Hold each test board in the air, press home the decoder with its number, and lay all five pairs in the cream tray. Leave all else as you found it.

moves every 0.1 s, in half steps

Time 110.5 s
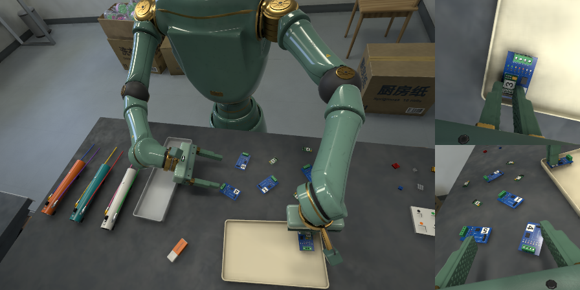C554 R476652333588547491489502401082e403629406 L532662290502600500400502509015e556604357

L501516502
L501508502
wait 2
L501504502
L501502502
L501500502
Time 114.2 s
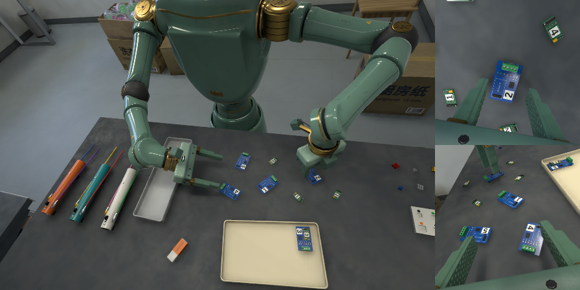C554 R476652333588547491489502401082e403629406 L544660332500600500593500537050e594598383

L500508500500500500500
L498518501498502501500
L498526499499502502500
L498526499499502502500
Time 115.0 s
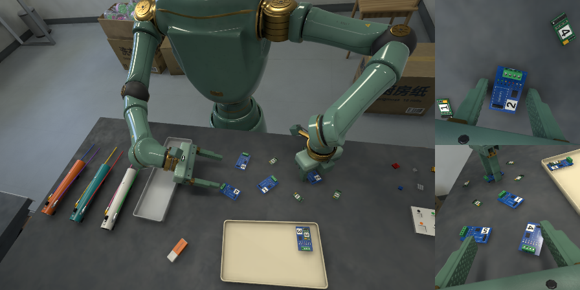C554 R476652333588547491489502401082e403629406 L544666331499600499593502536050e593599383

L500498500498500501460
L500498500498500501460
L501498502500500500460
L501500502500500500490
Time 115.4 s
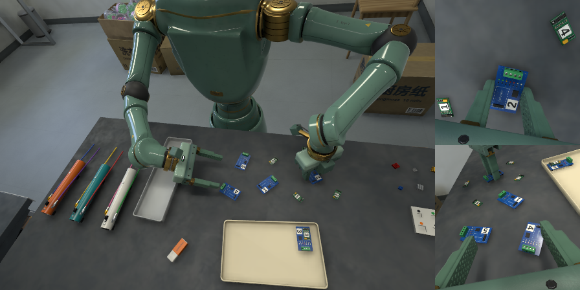C554 R476652333588547491489502401082e403629406 L544666331498600498593502536034e594599383

L498500501500500500490
L500498500500500500490
hold
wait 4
L499484502
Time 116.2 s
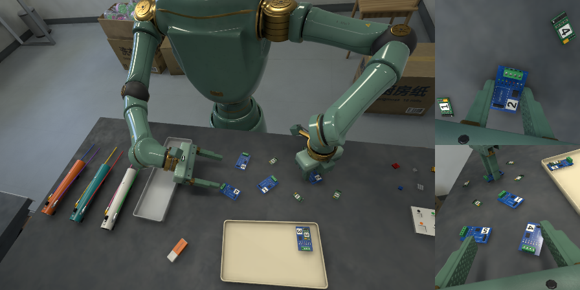C554 R476652333588547491489502401082e403629406 L544666331498600498593502536034e593599383

L498468501
L492458500501490502500
L480456501501478504500
L459464503504454507500
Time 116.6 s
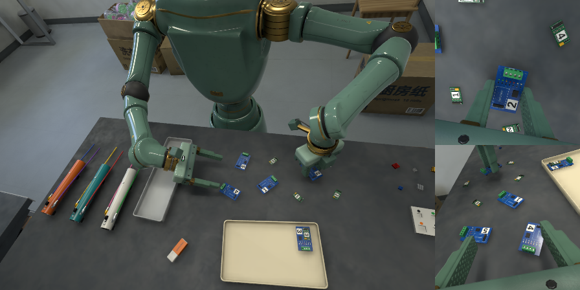C554 R476652333588547491489502401082e403629406 L542658331497600498590503543034e593598383

L438474502505432509500
L422478502507414512500
L414478502510404514500
L412476503512400515500
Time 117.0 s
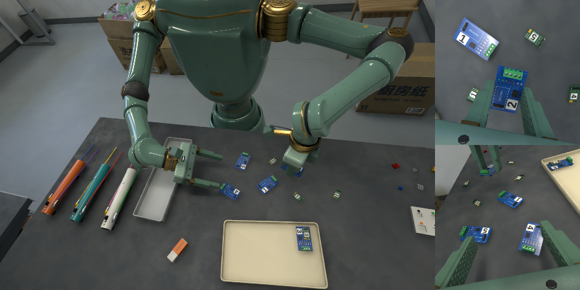C554 R476652333588547491489502401082e403629406 L529653331490599500558506582034e588598377

L412476503516400514500e465500468
L412476503518400514500e463500469
L412474503520402513500
L410476503524402512500
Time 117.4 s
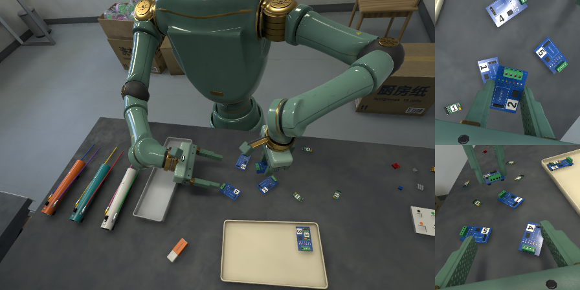C554 R476652333588547491489502401082e404629406 L507647331477597501479493597034e580598370

L412476503528402511500
L412478503530402513500
L414482504532406512500
L418490503532414510500
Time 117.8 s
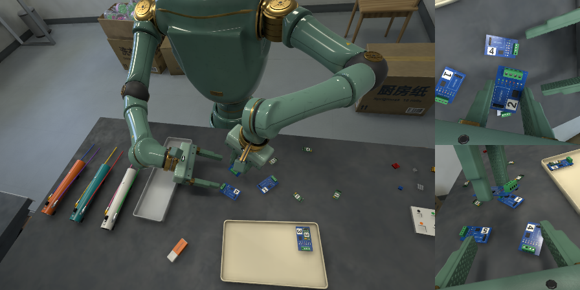C554 R476652333588547491489502401082e404629406 L488643332466594504423469556034e569602363

L424498504529422509500
L441512503522444506500
L457522503514466505500
L474524505507484502500
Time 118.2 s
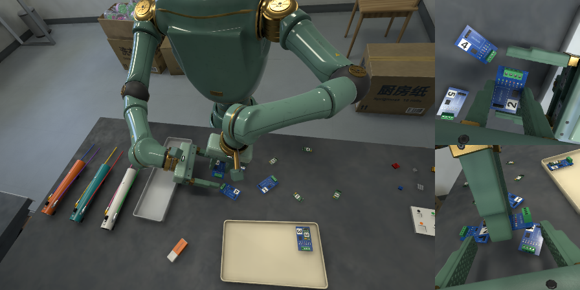C554 R476652333588547491489502401082e404629406 L475645332459591504410459513034e561607360

L486518504
hold
hold
hold
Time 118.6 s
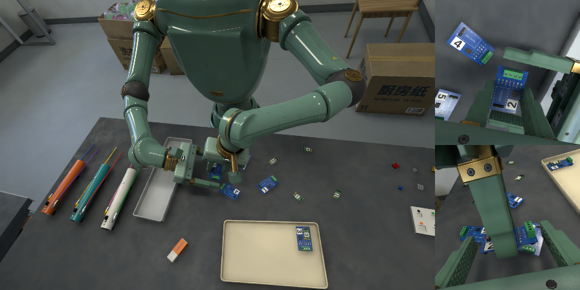C554 R476652333588547491489502401082e404629406 L473647332458591504410458510034e560608360

R500498500501500502500
R502498499499500502460 L501500502
R502498499498500501460
R501498502500500500460
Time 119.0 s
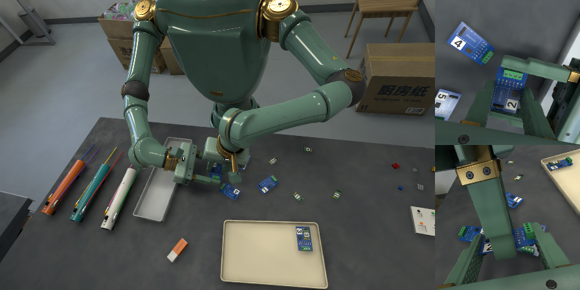C554 R476652332587548491489502401059e404628406 L473647332459591504410458510034e560608360

R501498502500500500490
R501498502500500500490 L500498500500500500512
R501498502500500500490
hold
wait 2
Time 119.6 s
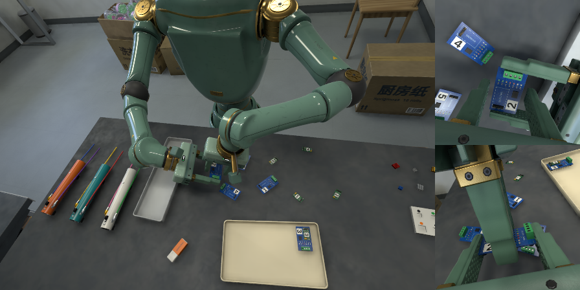C554 R476652332587548491489502401059e404628406 L473647332459591504410458510046e560608360

hold
L508486500
L518472499498500499482
L540468494497504497500
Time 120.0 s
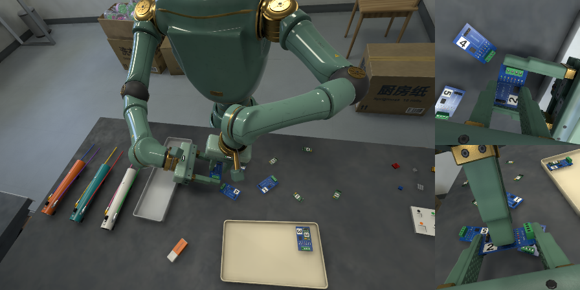C554 R476652332587548491489502401059e404628406 L476644331459591504409459511028e562607360

L563474489496508493500
L590490482495514489500
L612502478491520484500
L626516475491522482500
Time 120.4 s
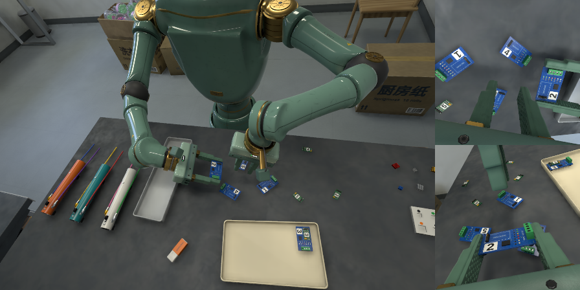C554 R476652332587548491489502401059e404628406 L497642328468595503408469524028e572602364

L630524474491524482500
L634532475493524481500
L634538475492524479500
L634540475494524479500
